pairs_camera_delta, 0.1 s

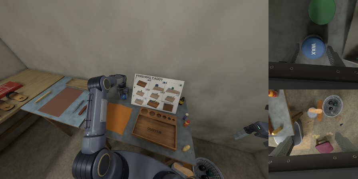R 552 238 420, 0 72 69, 96 19 -20, 110. L -110 69 921, 0 73 69, 94 23 -24, 69. Base. Camera 723, 0 -72 -69

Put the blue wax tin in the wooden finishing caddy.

R: position x=+0 y=+0 z=+0 | L: position x=+0 y=+2 z=+3 rotation rx=+0.1 ry=+0.0 rz=+0.0 grip=-4 | base forward=+0 left=+0 turn_left=+0.0
